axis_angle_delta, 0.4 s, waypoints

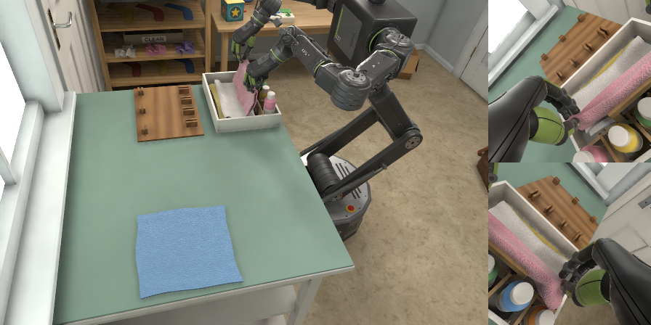R 456 -100 946, -2 0 -100, 98 18 -2, 0, tips 15 43 123, 25 57 126, 4 53 125, -10 43 56, -22 42 51. L 455 102 941, -2 1 -100, -99 15 2, 1, tips 18 -42 123, 25 -59 125, 7 -58 125, -10 -43 56, -22 -42 51. Base. Camera 803 1179 1682, -21 -68 -70, -97 23 7

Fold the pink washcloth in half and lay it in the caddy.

right position: -0.5 0.0 0.8; rotation: -0.03 1.00 0.00 5.7; thumb: 0.3 2.3 -1.1; index: -0.4 -1.5 -0.6; middle: 0.1 -1.0 -0.6; ring: 0.0 0.0 0.0; little: 0.1 -0.1 0.0
left position: -0.5 0.0 0.7; rotation: -0.06 1.00 0.00 5.8; gripper: 0.0; thumb: 0.1 -2.3 -1.1; index: -0.3 1.4 -0.6; middle: -0.1 1.4 -0.7; ring: 0.0 0.0 0.0; little: 0.0 0.0 0.0
base: 0.0 0.0 0.0
